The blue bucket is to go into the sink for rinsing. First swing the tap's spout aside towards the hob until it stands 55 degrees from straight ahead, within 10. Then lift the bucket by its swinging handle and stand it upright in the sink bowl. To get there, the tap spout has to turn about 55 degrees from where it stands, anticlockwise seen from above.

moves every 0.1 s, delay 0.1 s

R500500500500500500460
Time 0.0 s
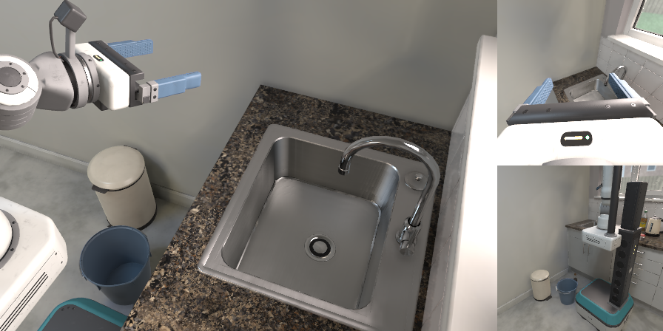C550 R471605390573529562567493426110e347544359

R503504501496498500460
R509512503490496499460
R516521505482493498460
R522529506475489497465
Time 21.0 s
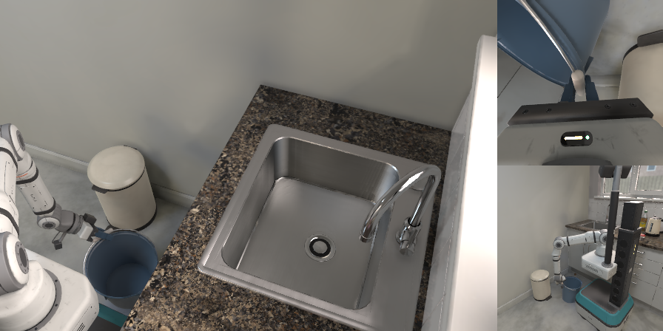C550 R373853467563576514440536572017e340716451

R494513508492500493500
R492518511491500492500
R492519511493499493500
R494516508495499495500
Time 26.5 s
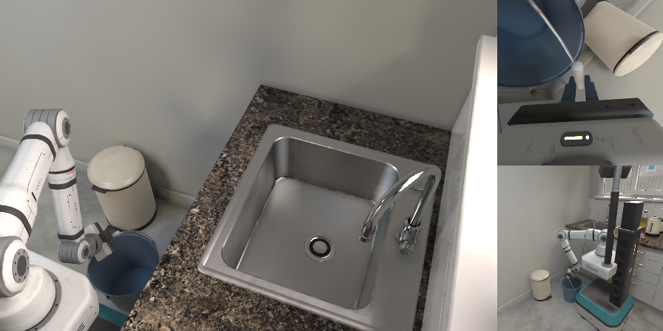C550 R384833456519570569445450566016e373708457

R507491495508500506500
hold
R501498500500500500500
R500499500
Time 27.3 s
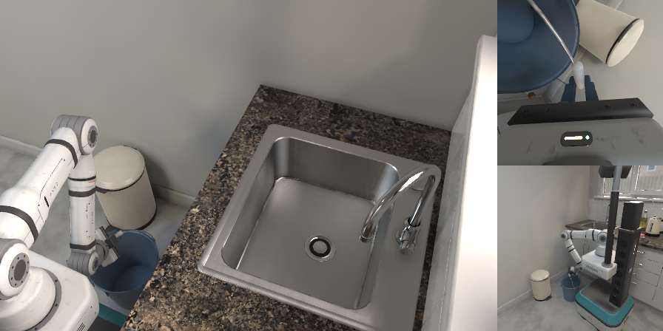C550 R387828454512563577451437560016e387711456

R504472509500504500500
R506464513501506500500
R508457515501507500500
R509452517500507499500
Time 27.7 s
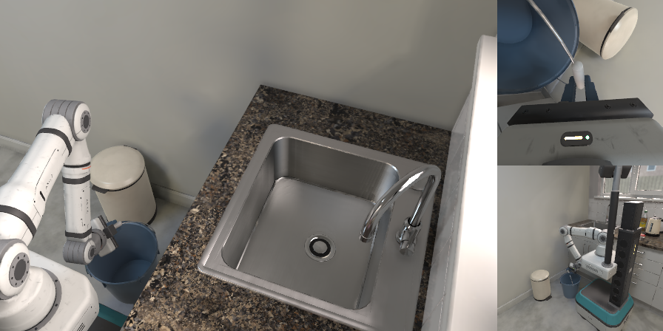C550 R389814458517563576455436563016e384691457

R509450518500507499500
R509449519501507499500
R509448519501507500500
R509448519501506500500
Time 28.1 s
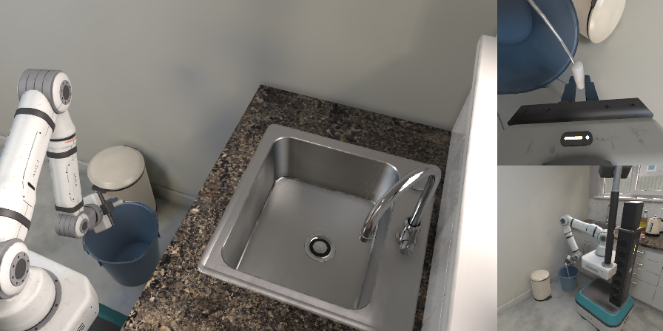C550 R393793466525564573462437568016e381663450

R509449518501506499500
R509449518501506499500
R508448518501505499500
R509448518501504499500
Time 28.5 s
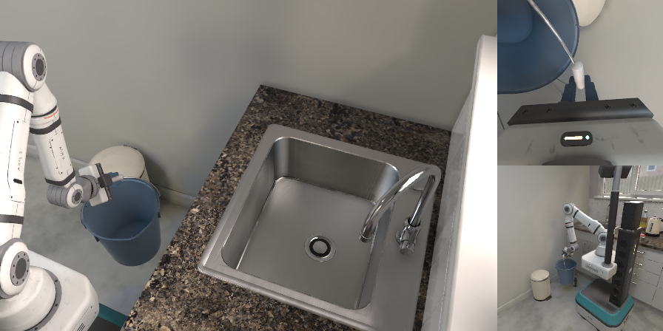C550 R396774472530564571467437570016e380644440

R509448518
R509448517501501500500
R509448516
R509448515
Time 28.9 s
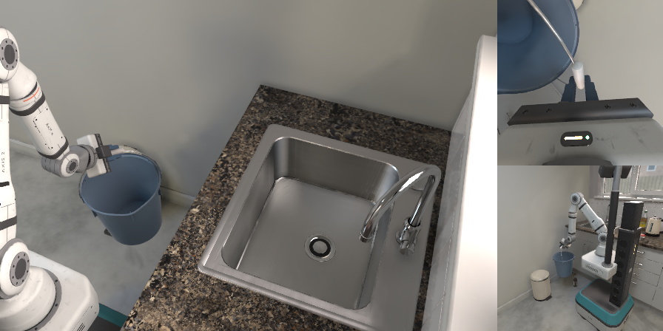C550 R400749481533564570471437572016e380619416

R510447514
R510447513500499499500
R511447513501498499500
R511447511501497499500
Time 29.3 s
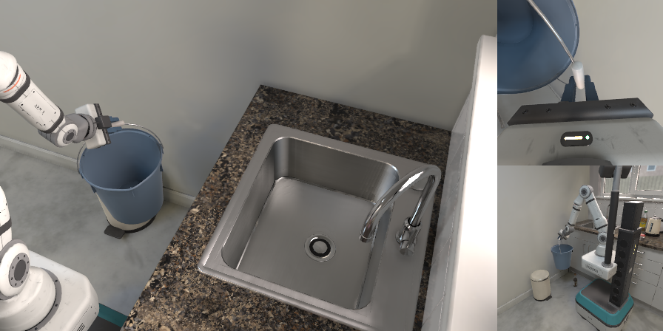C550 R404730486533564570470437572016e380610401

R511447510501496499500
R511446509501495499500
R512446508501493499500
R512446506501492499500
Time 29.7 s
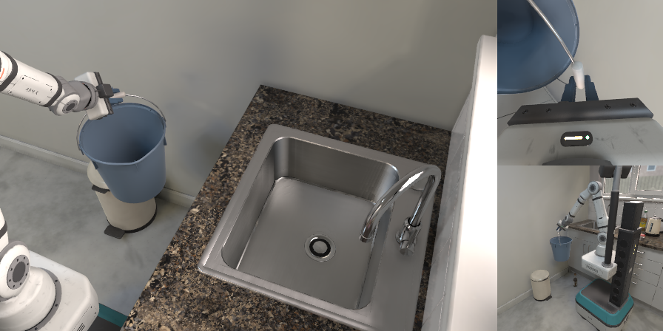C550 R409707491528564572466437570016e379604384

R513447504501492499500
R514447501501492499500
R515448499501493499500
R513457497501496499500
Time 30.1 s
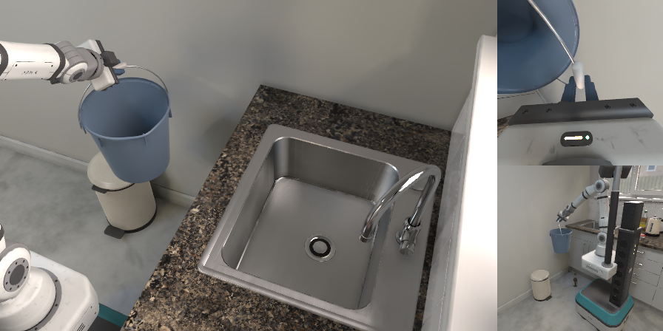C550 R415682492518564575457437564016e378601369

R509468497501498499500
R505483499501499499500
R502494499
R500499500
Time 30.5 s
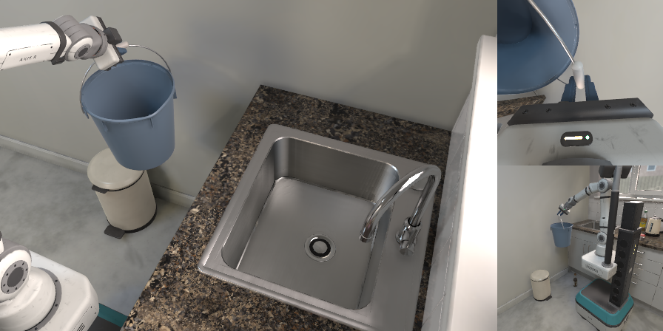C550 R418671492515563576454436562016e377600366

hold
R501497499
R505487497
R510474493
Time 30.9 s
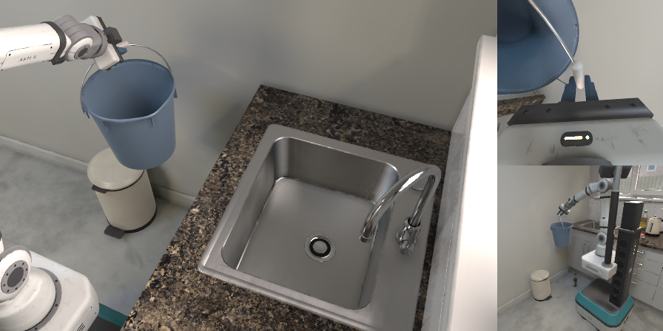C550 R419670492516563576454436562016e377600365

R516461487501500500500
R520454482502500500500
R523452477502501500500
R525455474502502500500
